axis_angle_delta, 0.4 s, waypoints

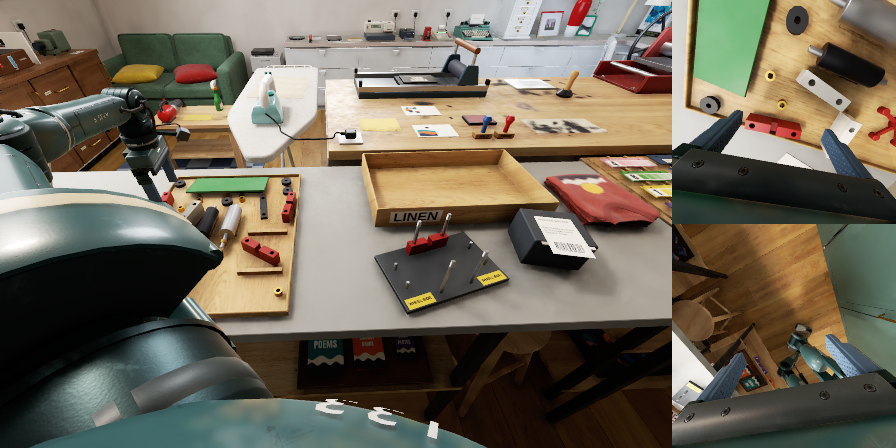R 319 -362 1094, -1 0 -100, -85 -53 1, 110. L 248 758 918, -1 -1 -100, -62 -78 1, 110. Base. Head 41 42. Camera 92 55 1329, 56 49 -67, 66 -75 0

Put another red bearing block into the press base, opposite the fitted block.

right position: 0.0 0.0 0.0
left position: -1.2 2.2 -0.4; rotation: 0.84 0.05 -0.54 0.6
base: 0.0 0.0 0.0
